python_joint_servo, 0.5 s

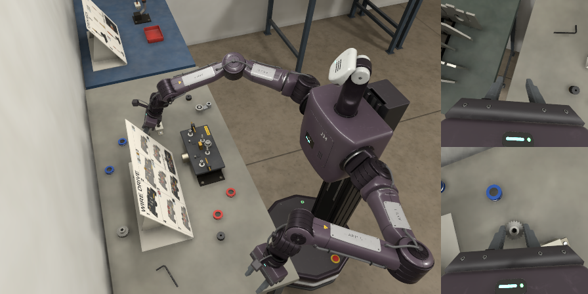R joints 103 41 -123 48 -52 10 -58, 718 -467 31, 44 -13 -89, -29 -96 0, 38. L joints 122 71 -110 111 -79 -7 -40, 527 356 122, 43 8 -90, 19 -98 0, 50. Torso joints 668. Base. Camera 744 665 1224, -21 -60 -77, -94 33 0
right.servo_j([1.792, 0.716, -2.150, 0.846, -0.903, 0.179, -1.015])
right.gripper.move(0.038)
left.servo_j([2.130, 1.240, -1.912, 1.940, -1.385, -0.120, -0.705])
left.gripper.move(0.050)
torso.move(0.668)
base.move(0.000, 0.000, 0.000)

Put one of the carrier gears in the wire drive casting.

right.servo_j([1.788, 0.717, -2.148, 0.851, -0.901, 0.174, -1.012])
right.gripper.move(0.000)
left.servo_j([2.130, 1.240, -1.911, 1.940, -1.385, -0.120, -0.705])
